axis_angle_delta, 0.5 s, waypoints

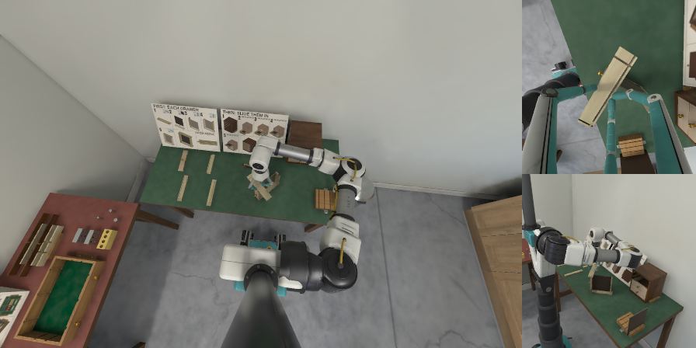R 390 48 208, -2 0 -100, 71 -70 -1, 25, tips 0 -33 199, 5 10 196, -6 10 195. Base. Camera 37 2 1180, 39 5 -92, 12 -99 0

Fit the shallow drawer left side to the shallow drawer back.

position: 3.2 -1.8 -0.6; rotation: 0.02 0.04 1.00 56.2; gripper: 1.1; thumb: 0.0 2.4 -0.6; index: 0.0 -1.8 -0.3; middle: 0.0 -1.6 -0.2
base: 0.0 -0.1 0.0
